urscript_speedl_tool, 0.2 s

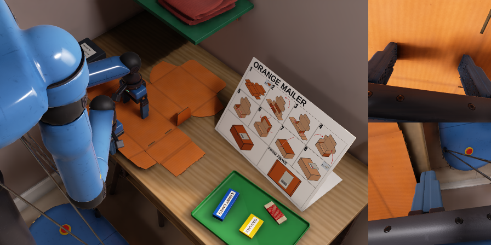R -249 1363 976, 0 100 0, -72 1 -69, 0. L -179 1366 1170, 0 100 0, -69 0 73, 94. Base. Camera 1381, 0 78 63, 100 0 0

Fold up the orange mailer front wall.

speedl(in_tool([0.001, -0.029, -0.034, 0.31, -0.02, 0.02]), a=5) # right
rq_move(255) # right
speedl(in_tool([0.000, 0.000, 0.000, 0.00, 0.00, 0.00]), a=5) # left
rq_move(0) # left
set_base([0.000, 0.000, 0.00])
